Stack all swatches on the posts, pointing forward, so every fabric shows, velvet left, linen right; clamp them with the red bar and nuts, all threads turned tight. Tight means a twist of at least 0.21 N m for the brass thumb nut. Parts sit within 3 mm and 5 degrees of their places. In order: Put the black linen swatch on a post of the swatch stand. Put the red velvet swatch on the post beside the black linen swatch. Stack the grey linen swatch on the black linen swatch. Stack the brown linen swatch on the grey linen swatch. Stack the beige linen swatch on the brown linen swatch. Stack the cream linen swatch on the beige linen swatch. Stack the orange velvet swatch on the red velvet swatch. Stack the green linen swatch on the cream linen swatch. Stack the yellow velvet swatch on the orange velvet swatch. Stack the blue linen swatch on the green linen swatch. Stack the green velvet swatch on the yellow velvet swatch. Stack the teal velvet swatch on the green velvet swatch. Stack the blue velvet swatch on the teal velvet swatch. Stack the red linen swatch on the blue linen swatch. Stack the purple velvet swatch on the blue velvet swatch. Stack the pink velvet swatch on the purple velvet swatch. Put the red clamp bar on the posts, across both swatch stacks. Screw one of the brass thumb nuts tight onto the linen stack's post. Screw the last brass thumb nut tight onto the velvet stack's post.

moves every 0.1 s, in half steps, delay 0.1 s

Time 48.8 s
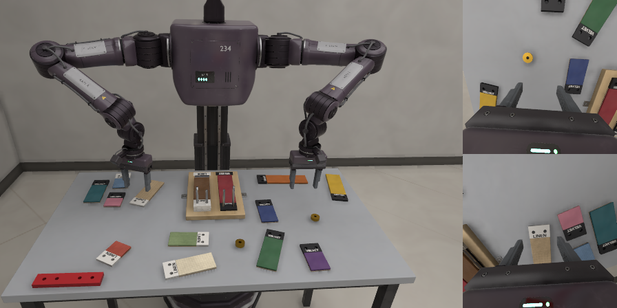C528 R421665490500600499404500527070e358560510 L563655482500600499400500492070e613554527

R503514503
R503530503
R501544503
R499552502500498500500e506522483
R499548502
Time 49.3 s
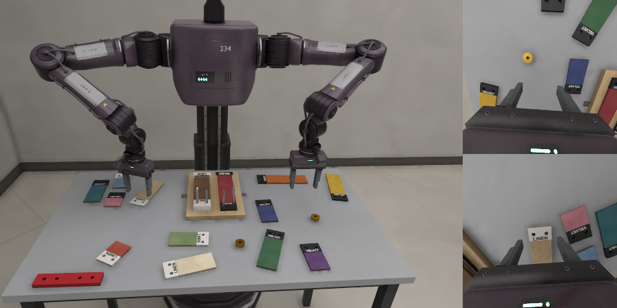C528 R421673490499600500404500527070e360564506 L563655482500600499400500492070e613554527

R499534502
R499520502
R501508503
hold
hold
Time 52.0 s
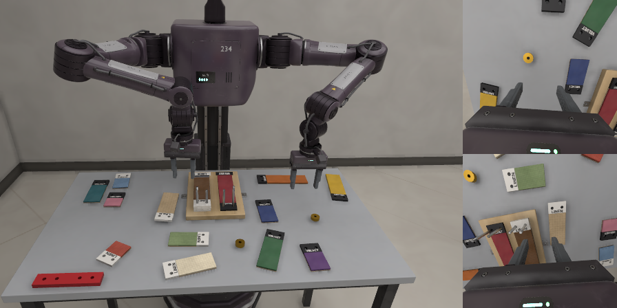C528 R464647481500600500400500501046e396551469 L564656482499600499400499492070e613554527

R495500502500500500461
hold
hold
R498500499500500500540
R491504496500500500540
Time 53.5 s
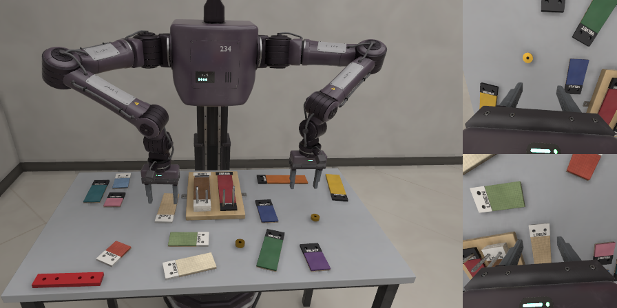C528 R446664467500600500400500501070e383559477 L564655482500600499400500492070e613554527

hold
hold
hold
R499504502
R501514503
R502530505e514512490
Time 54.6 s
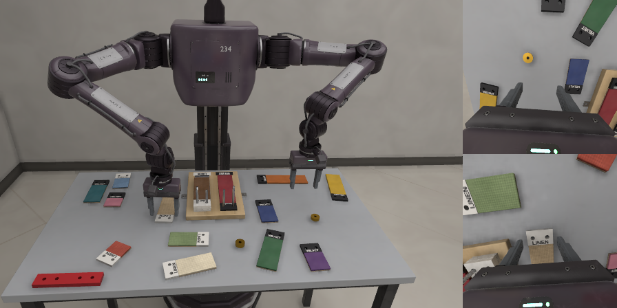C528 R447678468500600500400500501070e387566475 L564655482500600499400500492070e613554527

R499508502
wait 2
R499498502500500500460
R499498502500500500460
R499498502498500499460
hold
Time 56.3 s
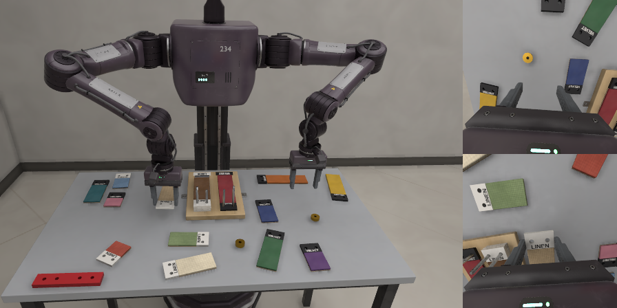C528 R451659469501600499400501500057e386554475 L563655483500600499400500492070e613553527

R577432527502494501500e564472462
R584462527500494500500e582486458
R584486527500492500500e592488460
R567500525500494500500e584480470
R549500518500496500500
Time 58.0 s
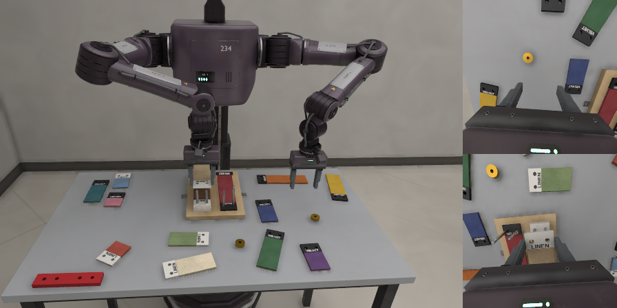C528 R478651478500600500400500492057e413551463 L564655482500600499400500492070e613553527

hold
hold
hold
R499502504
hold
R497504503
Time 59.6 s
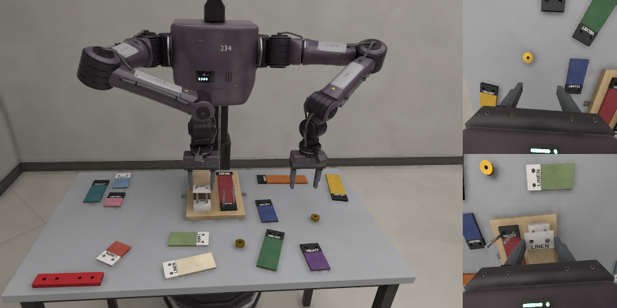C528 R477657478500600499400499492058e414555463 L564655483500600499400500492070e613553527

R497542501
R497534501
R497530501
R497524501
R497516501
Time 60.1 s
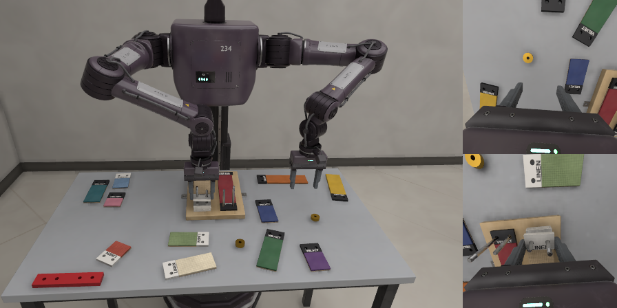C528 R478667478500600500400500492057e415561463 L564655483500600499400500492070e613553527

R497508501
Re505494498
hold
hold
R497500503
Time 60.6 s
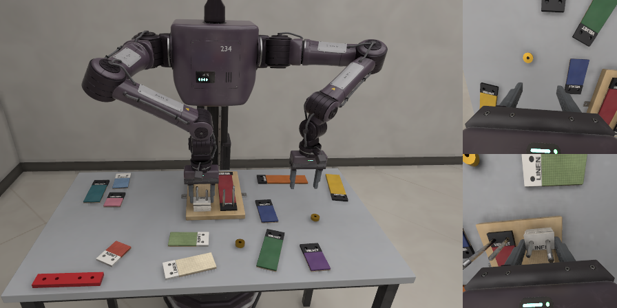C528 R477669478500600500400500492057e416561463 L564655482500600499400500492070e613554527

hold
R497502503
hold
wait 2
R497502501498500499513
hold
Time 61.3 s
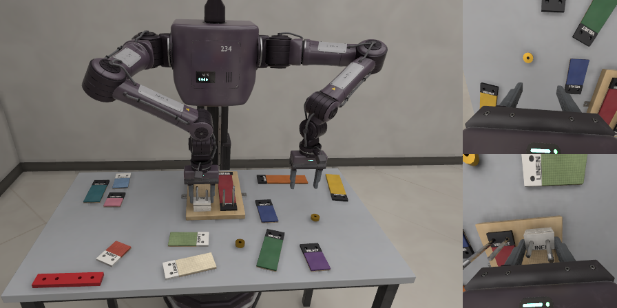C528 R477669478500600500400500492057e416561463 L564655482500600499400500492070e613554527

hold
hold
hold
hold
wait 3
R499498502
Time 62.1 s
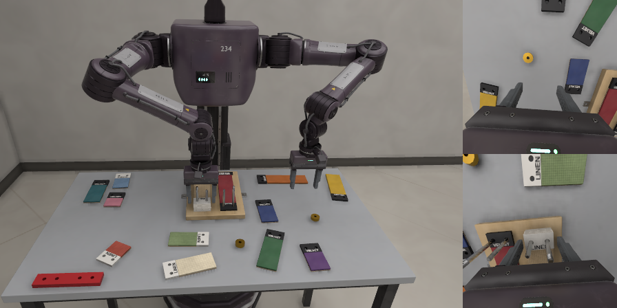C528 R477670478500600500400500492070e416562463 L564655482500600499400500492070e613554527

R499492502
R499482502
R499462504
R499432504
R498422499500502500500
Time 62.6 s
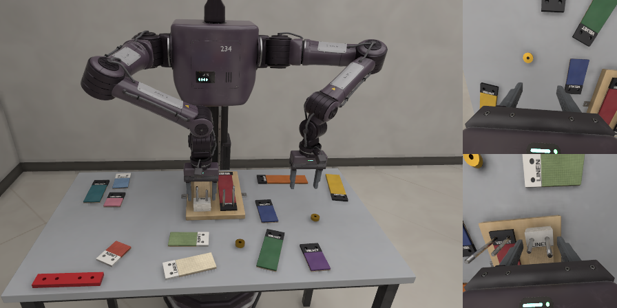C528 R477663478500600499400500492070e414557463 L564655482500600499400500492070e613554527

R495430496500504500500
R493452485500512500500
R488478463502522501500
R484494436502536501500
R476498410500552500500e474498507
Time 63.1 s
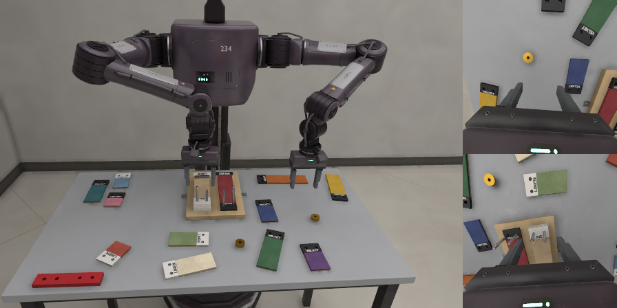C528 R476650472500600500400500505070e408551464 L564655483500600499400500492070e613554527

R471500395500562500500e478498507
R467498383500568500500e488504504
R467498378498572499500e496506500
R467498378498572499500
R468500381500570500500
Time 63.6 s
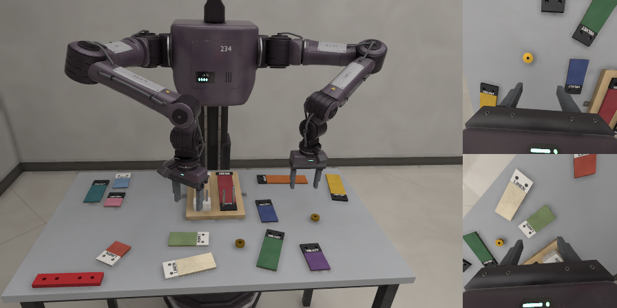C528 R468650437500600500427500568070e405552465 L564655482500600499400500492070e613553527

R471500389500566500500
R476512405498556499500 L499498502
R480530428498544499500
R485548456497528501500
R491558478497514501500
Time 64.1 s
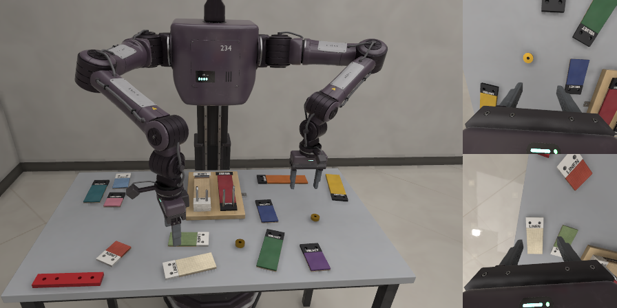C528 R462655415500600500465500594070e414559463 L564655482500600499400500492070e613553527

R497552492
R498532499
R499514502498500499500
R499504504
hold
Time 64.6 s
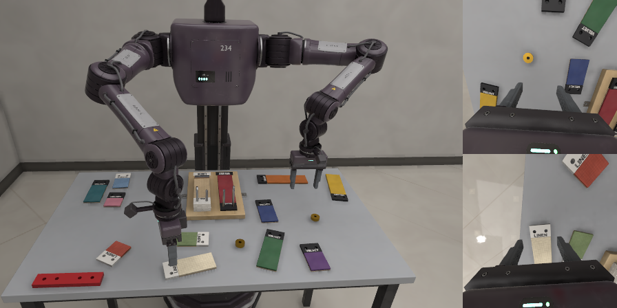C528 R462665412500600499468500595070e417563463 L564655482500600499400500492070e613553527

hold
R499504504
R499514504
R499532504
R499544504
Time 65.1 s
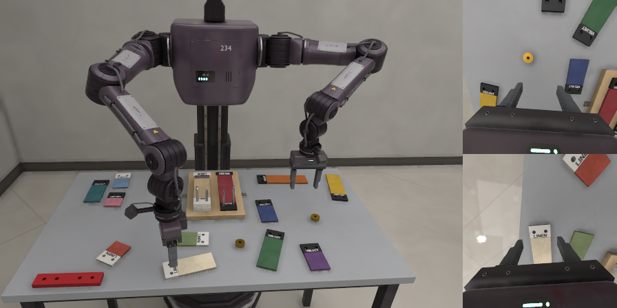C528 R462668413500600499468501595070e418566463 L564655482500600499400500492070e613553527

R499550504
R499548502500500500500
R499536504
R497520503
R495508502
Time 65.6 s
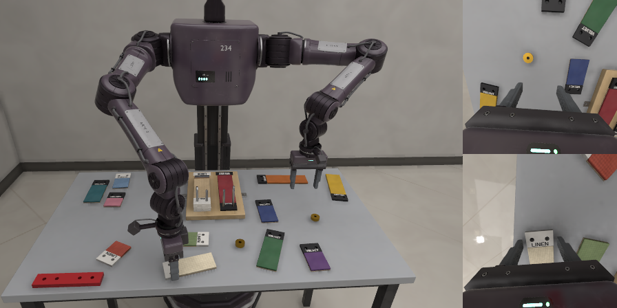C528 R462679413500600500468500595070e422572464 L564655482500600499400500492070e613553527

hold
hold
R499498502500500500460
R499498502500500500460
R499498504500500500460
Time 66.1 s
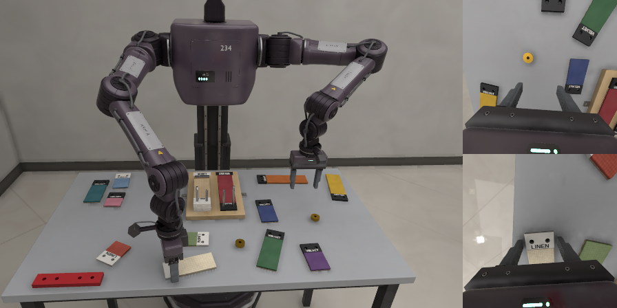C528 R462680413500600500468500595070e423573464 L564655482500600499400500492070e613553527

hold
hold
R497498503500500500460
R497498503500500500490
R497490503500500500490 L497498503500504500500
R499476504500498500490 L493498506500510500500
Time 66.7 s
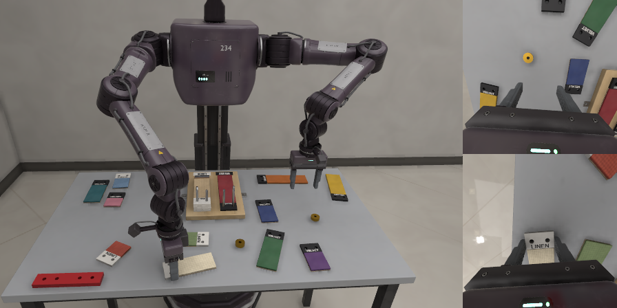C528 R462679413500600500468500595057e422572464 L564655482500600499400499493070e613553527

R503444510501492498500e483462494 L482500514500526500500
R507414520501484498500 L471500525500544500500
R513396535500466500500 L459502536498568499500e496510481
R521394551500450500500 L447506544498588499500
R528416566502436501500 L440512550501602498500
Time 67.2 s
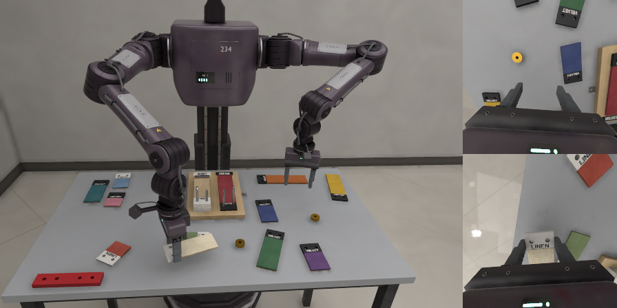C528 R466657420500600499446501584057e413557463 L555656490499600499410500543070e612555524

R534444575502426501500 L438518551501608498500
R537474578502420501500e504466500 L440522550500606500500e478526451
R539490579500418500500e511474500 L444522547500596500500e477532453
R537498578500422500500e511486498 L455520539500576500500
R531500570501430498500e518486498 L466518528500556500500
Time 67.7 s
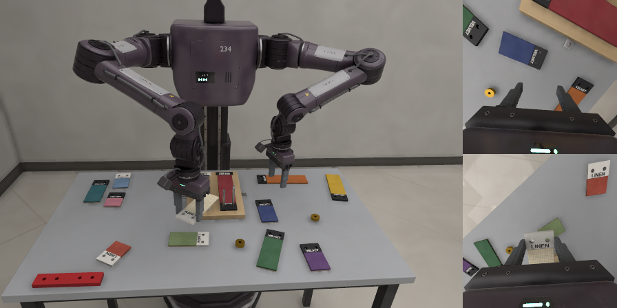C528 R475650438500600499405500532057e413549463 L541662501500600500474500597070e606561510

R524502556503444499500e516490497 L478514518500532500500
R517502541502460501500e514498497 L490510509500514500500
R512500526500478500500e511498498 L497506503500506500500
R506500513500490500500
R500498504
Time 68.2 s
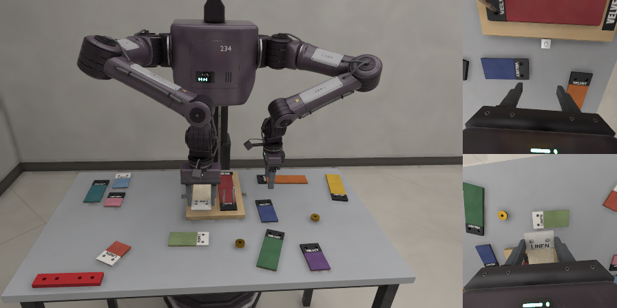C528 R480650449500600500400500493057e416547463 L537665504500600500497500600070e604563507

hold
hold
B499500500
B491500500
B476500500
B461500500
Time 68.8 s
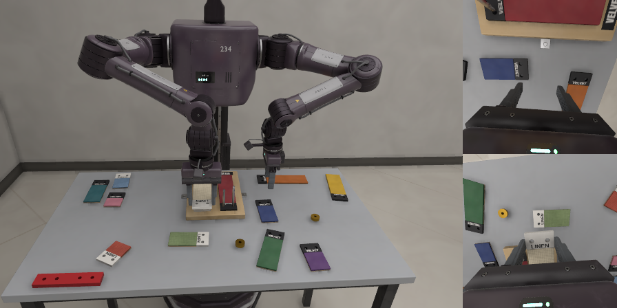C528 R480651451500600501400500492057e415547468 L537665505500600500496500600070e603562511

B452500500
B449500500
B455500500
B467500500
B484500500
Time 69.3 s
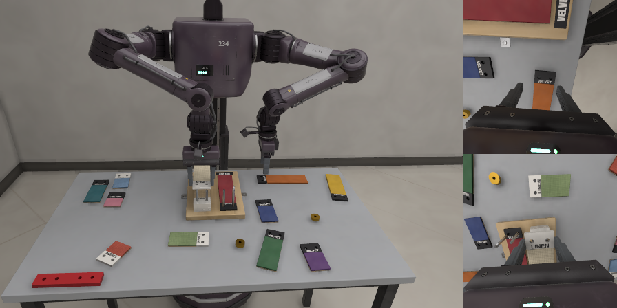C528 R477649479500600499400500492057e413547492 L535664533500600499496501600070e601562535

hold
hold
hold
hold
hold
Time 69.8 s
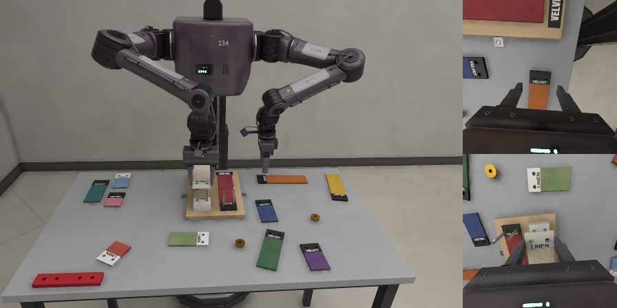C528 R477651477500600501400500492057e413547492 L535665532500600500496500600070e601562536

hold
hold
hold
hold
hold
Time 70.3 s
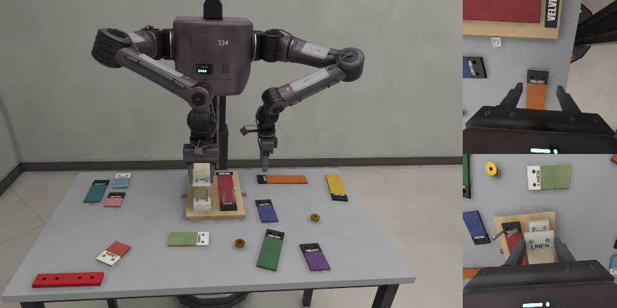C528 R477650479500600500400500492057e413547492 L535665533500600500496500600070e601562536

R499500502
R498500499
R499500497
R499500497
R498500499500498500500
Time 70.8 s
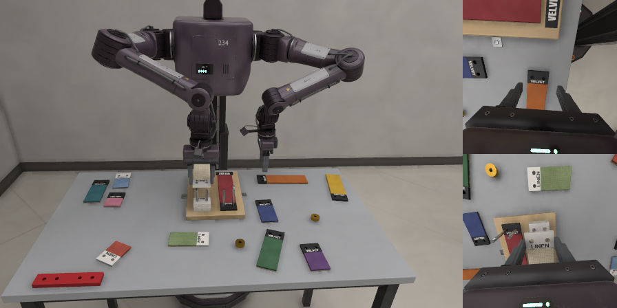C528 R478651478500600500400500493057e414547492 L535665533500600500496500600070e601562536

R499500502
hold
hold
hold
R497500503
R496502505
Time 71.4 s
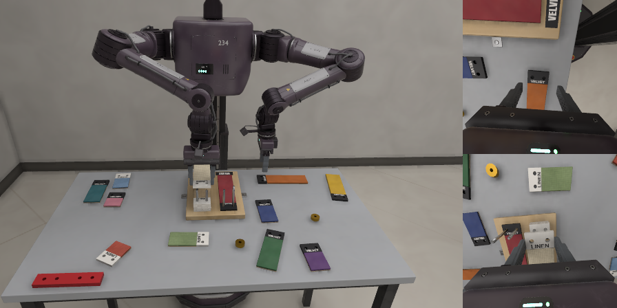C528 R478651478500600500400500492057e414547492 L535665533500600500496500600070e601562536

R496504505499498497500
R497504503
R497506501500500500500
R497508501
R499508502
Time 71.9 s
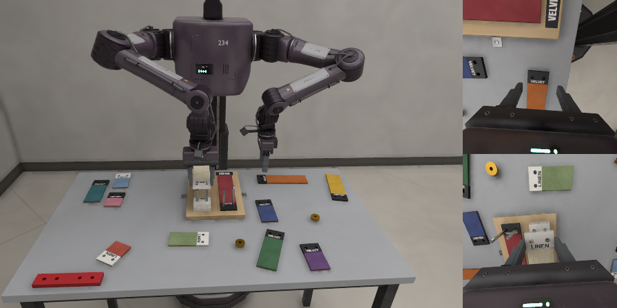C528 R477653478500600500400500491057e413548492 L535665533500600500496500600070e601562536

R499508502
R497504503
hold
hold
hold
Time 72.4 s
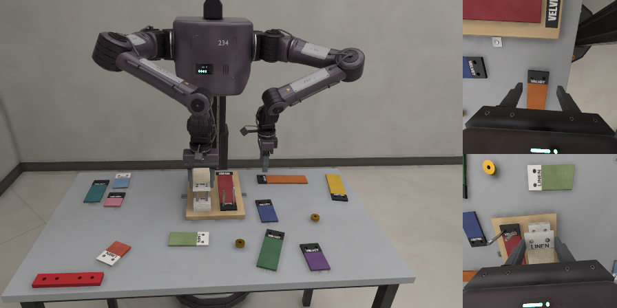C528 R477654478500600500400500491057e414549492 L535665533500600500496500600070e601562536

R497502501
R499506502
R499510502
R497512501
R497514501
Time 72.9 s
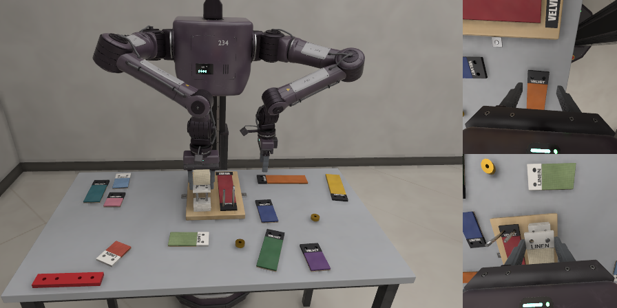C528 R477656478500600500400500491057e414550492 L535665533500600500496500600070e601562536

R497516501
R497520501 L498506499
R497524501 L500516496
R497524501 L502530494e499522504
R497522501 L501544496e500532506
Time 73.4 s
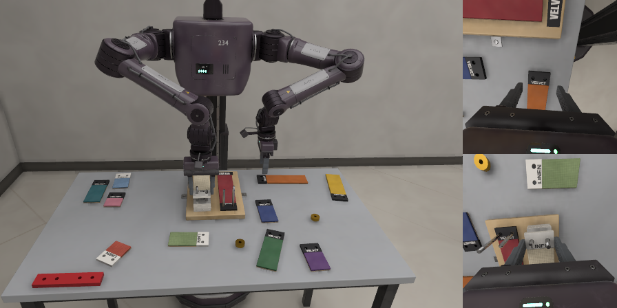C528 R477662478500600500400500491057e415554492 L535669532500600500496500600070e601565536

R497520501 L498550499e495534502
R497516501 L498548499
R497512501 L497534501
R497508501 L499520502
L499508502
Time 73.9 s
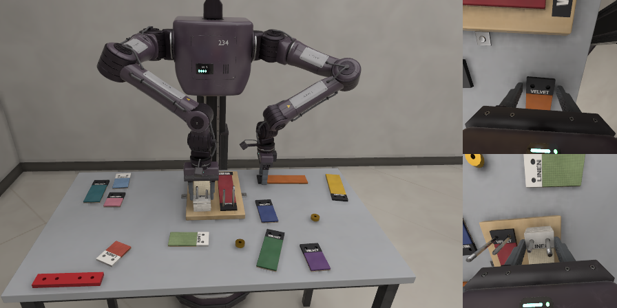C528 R477667478500600500400500491057e416556491 L535680532500600500496500600070e599571536

R497500501
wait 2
R497500501500500500513 L497498501500500500460
L497498501500500500460
L497498501500500500460
hold
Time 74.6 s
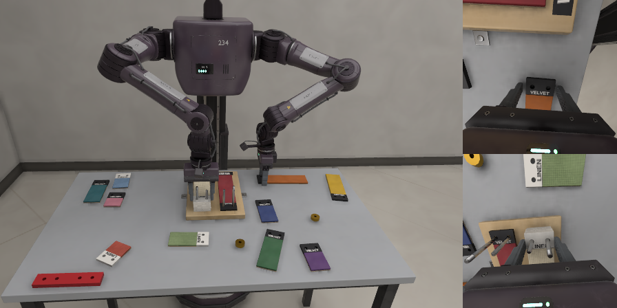C528 R477667478500600500400500491069e416557491 L535680532500600500496500600058e599571536

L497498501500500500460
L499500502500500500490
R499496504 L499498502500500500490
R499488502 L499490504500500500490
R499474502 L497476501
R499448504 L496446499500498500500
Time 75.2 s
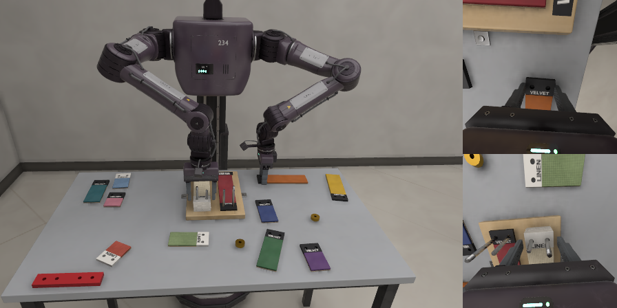C528 R477665478500600500400500491070e416555491 L535679532500600500496500600057e600570537

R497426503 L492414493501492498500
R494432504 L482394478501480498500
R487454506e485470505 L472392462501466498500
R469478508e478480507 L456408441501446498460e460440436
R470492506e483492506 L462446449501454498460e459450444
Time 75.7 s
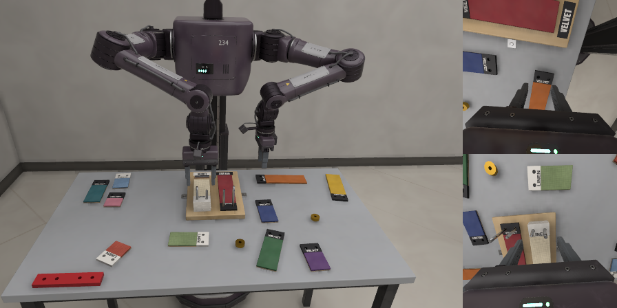C528 R476650479500600500400500491070e410546493 L531654525499600500476500597041e597558530

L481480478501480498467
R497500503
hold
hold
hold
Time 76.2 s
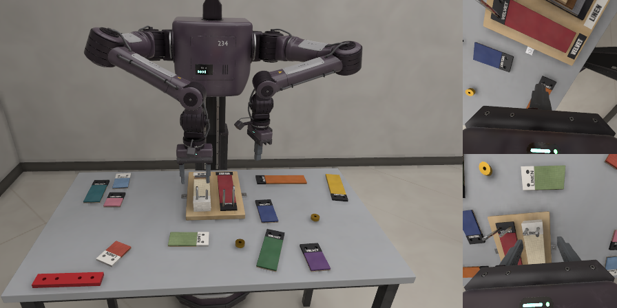C528 R473650479500600500400500491070e409546493 L527650520500600500462500592000e595555527

hold
R498500499500496500500 L500500504500502500540
R500498494500490500500 L505504508500506500540
R503498482500476500500 L520510516500512500540
R506498468500458500500 L533518525500520500540
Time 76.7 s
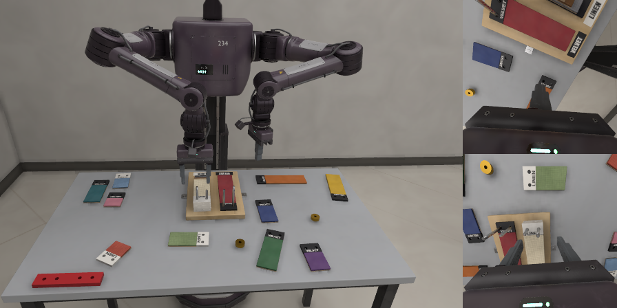C528 R473650478500600500401500485070e410545493 L528651521500600500465500594006e597556530

R509498448500436500500 L545530534500528500540
R513500432498418499500 L550538538500532500540
R514504422498406499500 L547540535498530499528
R514510418498400499500 L538538529498524499500
R511522419500402500500e562520494 L523532519500516500500
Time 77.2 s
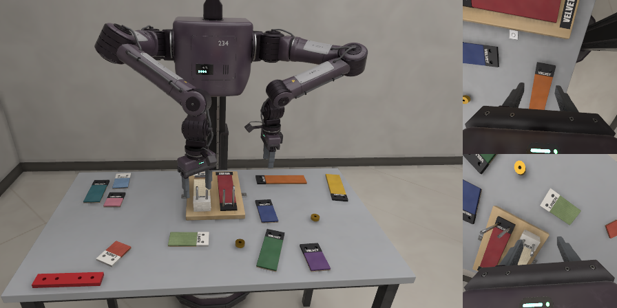C528 R476651460500600500435500424070e422543492 L540660530500600500490500599070e606560545

R511532425500408500500e554548493 L511524511500508500500
R507542441498426499500e545560494 L502514505
R503544458498448499500e539560498 Le502510507
R501538479498470499500e529546502 L496500500
R500528494498486499500
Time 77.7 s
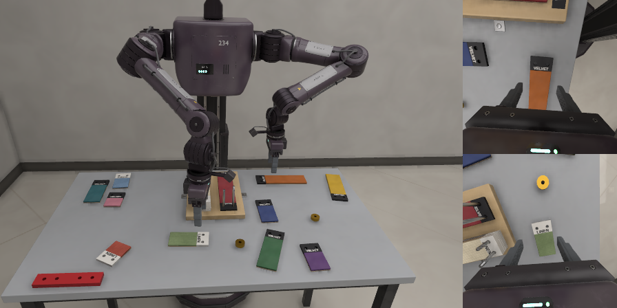C528 R479662443500600500498500400070e433556491 L543665531500600500495500600070e607563548

R498516499498494499500
R497508503
hold
hold
hold
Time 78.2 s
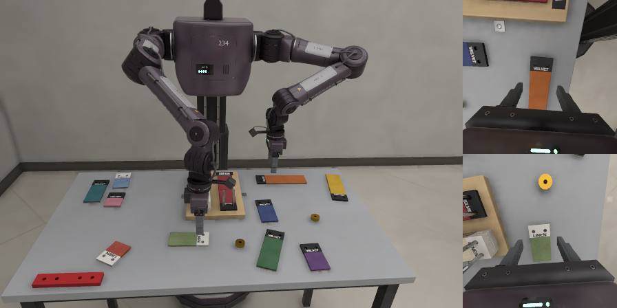C528 R480665443500600500502500400070e434557491 L543665531500600500495500600070e607563548

L499506504
L499514504
L497530503
L497544501
L499550502
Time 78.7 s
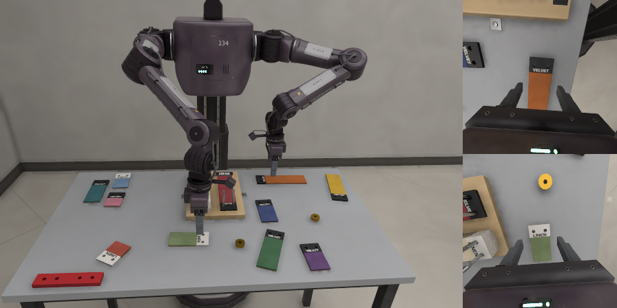C528 R480665443500600500502500400070e434557491 L543672532500600500495500600070e606566546

L499548502
L497534501
L497518501
L499508502
hold
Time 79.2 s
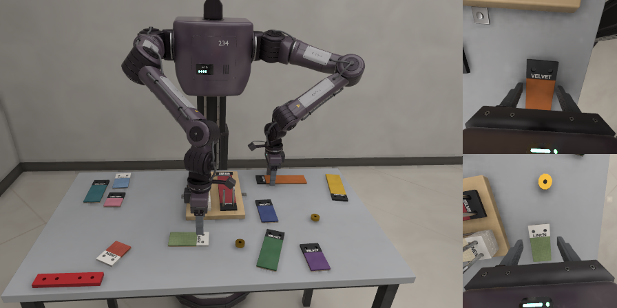C528 R480665443500600500502500400070e434557491 L543680532500600500495500600070e605569545

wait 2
L497498501500500500460
L497498501500500500460
L497498501500500500460
hold
L497498501500500500460
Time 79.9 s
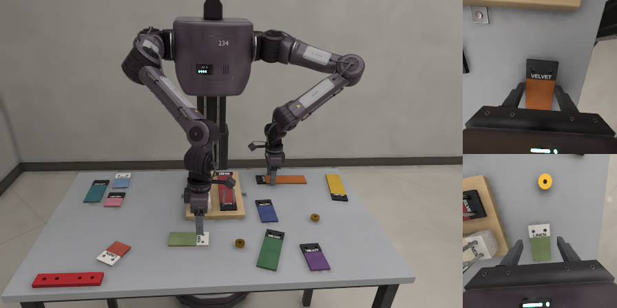C528 R479665443500600500502500400070e434557491 L543680532500600500495500600058e605569545

L497498503500500500490
L499496502500500500490
L499494502500500500490
L497482501
L497466501
L493446495501494498500
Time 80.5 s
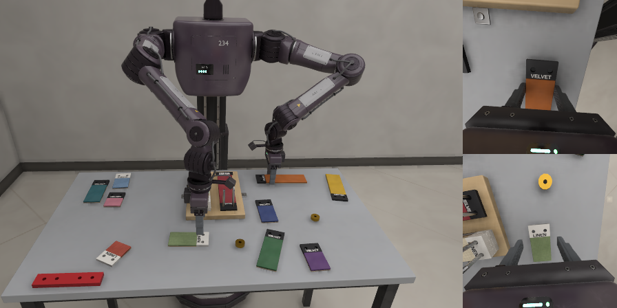C528 R480665443500600500502500400070e434557491 L543677532500600500495500600057e606568546

L485426488501484498500
L468412471500468500500e487468465
L449410453500450500500e467464434
L433418434501432498500e445468409
R497500501e508504501 L416432417501416498500e421450391
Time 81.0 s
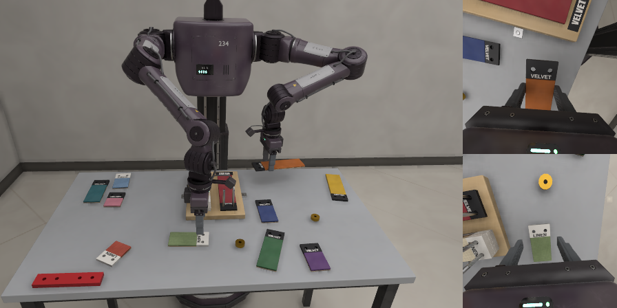C528 R480665443500600500502500400070e434557491 L535656523499600500465500594057e600559534

Re509504499 L407452407500406500500e405444394
L403470406500402500500e399452411
L408484410500404500500e405474428
L415492414498410499500
L426498429498422499500e423504456
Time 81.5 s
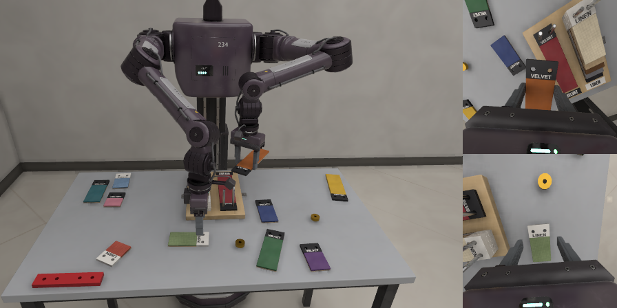C528 R479665443500600500502500400070e434557491 L511646497500600501406500533057e574550511

L443504446497440501500e432496470
L464506465497460501500e453496482
L483510483500480500500
L494512493500492500500
L498514499
